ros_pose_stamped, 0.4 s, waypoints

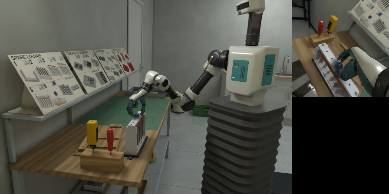R 478 -332 199, 4 13 -99, 96 -28 0, 37, tips 15 21 124, 24 73 126, 6 73 125, -10 40 66, -21 39 60. Base. Camera 1118 667 580, -56 -80 -23, -82 57 2
pose: {position: {x: 0.4782, y: -0.3319, z: 0.1985}, orientation: {x: -0.798, y: -0.599, z: -0.056, w: 0.042}}
gripper: {position: 0.0373}
thumb: {thumb_x: 0.0147, thumb_y: 0.0207, thumb_z: 0.1242}
index: {index_x: 0.0238, index_y: 0.0730, index_z: 0.1257}
middle: {middle_x: 0.0063, middle_y: 0.0731, middle_z: 0.1255}
ring: {ring_x: -0.0102, ring_y: 0.0404, ring_z: 0.0656}
little: {little_x: -0.0213, little_y: 0.0391, little_z: 0.0596}
base: {forward: 0.0000, left: 0.0000, turn_left: 0.000}

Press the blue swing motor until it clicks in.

pose: {position: {x: 0.4788, y: -0.3335, z: 0.1979}, orientation: {x: -0.798, y: -0.599, z: -0.057, w: 0.042}}
gripper: {position: 0.0378}
thumb: {thumb_x: 0.0148, thumb_y: 0.0205, thumb_z: 0.1239}
index: {index_x: 0.0236, index_y: 0.0732, index_z: 0.1258}
middle: {middle_x: 0.0065, middle_y: 0.0736, middle_z: 0.1248}
ring: {ring_x: -0.0103, ring_y: 0.0406, ring_z: 0.0657}
little: {little_x: -0.0210, little_y: 0.0391, little_z: 0.0595}
base: {forward: -0.0001, left: 0.0000, turn_left: 0.000}
